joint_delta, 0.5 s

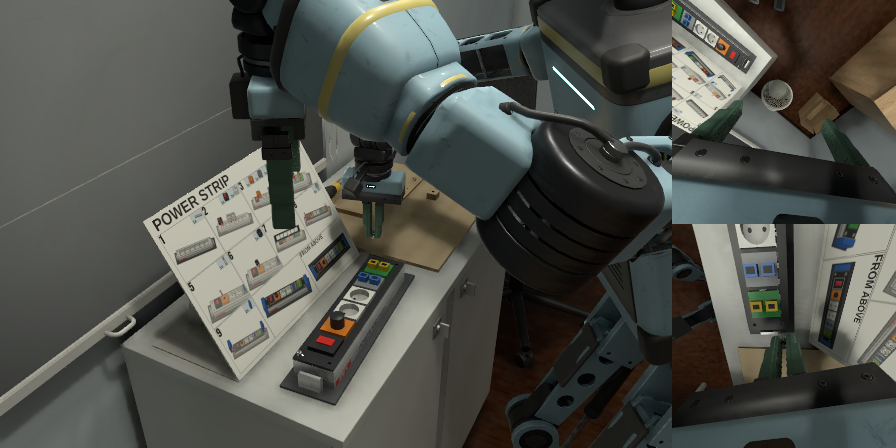R joints 79 50 -81 118 -112 87 -8, 393 -218 113, 0 0 -100, 96 -26 0, 8. L joints 123 40 -75 84 -80 115 -133, 509 263 459, 0 0 -100, 0 100 0, 110. Torso joints 473. Base. Camera 457 838 753, 1 -86 -51, -100 1 -2

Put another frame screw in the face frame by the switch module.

R530286488365492538486492 B500500500
